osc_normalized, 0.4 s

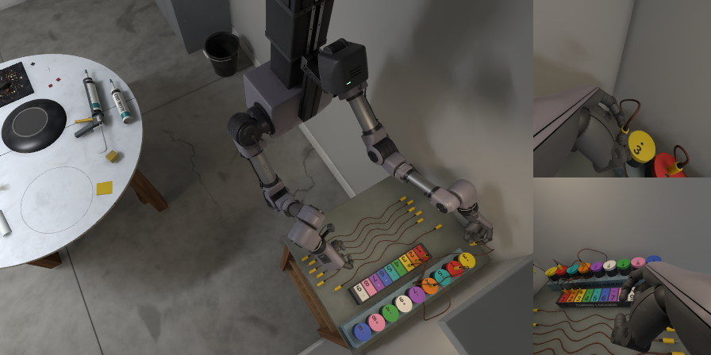R 562 -146 206, 9 71 -70, 96 -24 -12, 9, tips 16 30 109, 22 63 110, 5 44 74, -11 40 66, -27 37 60. L 801 274 162, 54 -49 -68, -59 -80 11, 0, tips 15 -35 109, 22 -56 110, 5 -45 62, -12 -43 56, -28 -41 50. Base. Camera 568 -483 1367, -32 21 -92, 56 83 -1

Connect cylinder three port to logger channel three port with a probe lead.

[0.000, 0.000, 0.000, 0.000, 0.000, 0.000, 0.83, 0.000, 0.000, 0.000, 0.000, 0.000, 0.000, 0.000, 0.000, 0.000, 0.000, 0.000, 0.000, 0.000, 0.000, 0.000, 0.216, -0.184, -0.067, 0.012, -0.012, 0.011, 1.00, 0.000, 0.000, 0.000, 0.000, 0.000, 0.000, 0.000, 0.000, 0.000, 0.000, 0.000, 0.000, 0.000, 0.000, 0.000, 0.000, 0.000, 0.000]
